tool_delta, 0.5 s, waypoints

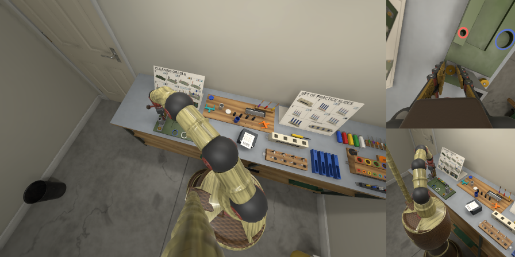R -242 967 515, 0 100 -1, 18 -1 -98, 32. Base. Camera 1015, 0 92 39, 100 0 0

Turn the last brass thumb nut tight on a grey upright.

R500500500500500421468 B500500500
